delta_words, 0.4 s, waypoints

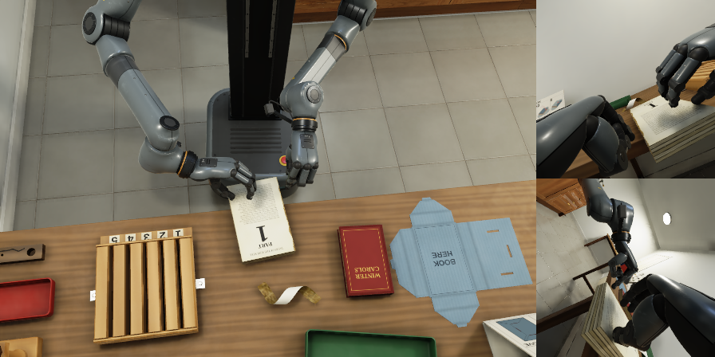R -14 1057 445, 50 76 -41, 87 -46 21, 36, tips 17 21 123, 26 73 125, 6 73 125, -15 73 121. L 113 1075 475, -18 83 -52, -20 49 85, 0, tips 24 -44 80, 23 -47 124, 6 -44 75, -13 -40 67. Base. Camera 1975, 5 91 41, 100 -5 0

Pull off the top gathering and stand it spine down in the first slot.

R left 9 up 2 near 2 tipaway 0 open 2t500499500i500500500m500500500r500500500 L left 3 down 12t499500500i500501500m500500500r500500500 B500500500
